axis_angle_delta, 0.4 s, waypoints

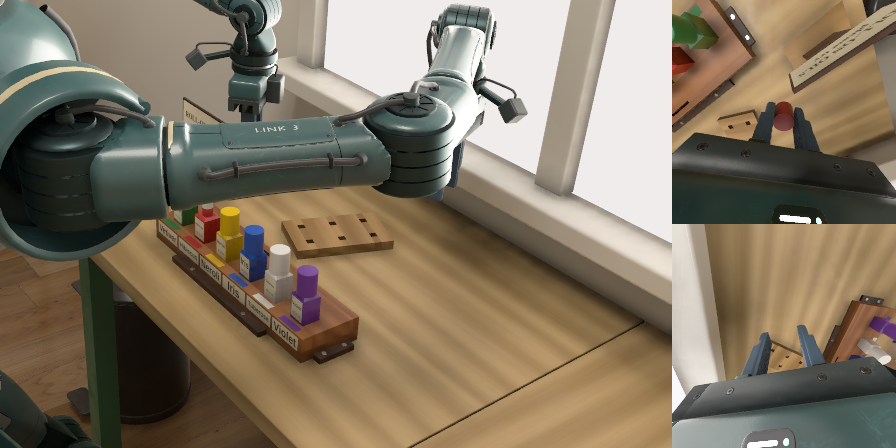R 569 -200 164, -1 0 -100, -92 -39 0, 38. L 481 124 111, 0 0 -100, 73 68 0, 25. Base. Camera -242 -943 699, 57 67 -49, 79 -61 7

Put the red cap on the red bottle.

right position: 0.0 0.0 0.0
left position: -6.3 -4.6 1.7; rotation: 0.01 0.00 1.00 51.5; gripper: 0.0
base: 0.0 0.0 0.0
